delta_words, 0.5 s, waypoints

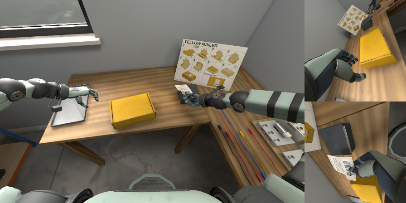R 198 482 434, -56 11 82, 6 99 -9, 0, tips 13 35 104, 17 44 105, 3 43 105, -11 38 102. L -303 445 346, 15 99 2, -69 12 -71, 42, tips 12 -12 104, 17 -66 106, 3 -67 105, -10 -68 102. Base. Head -1 52. Camera 625, 0 78 62, 100 0 0

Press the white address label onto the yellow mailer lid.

R left 152 up 17 near 27 tipnear 5 ccw 4 tipright 1t501510496i500493497m500497498r500500500 L right 18 down 5 away 11 cw 4 tipleft 1 close 3t501499500i500501499m500501500r500505500 B500500499
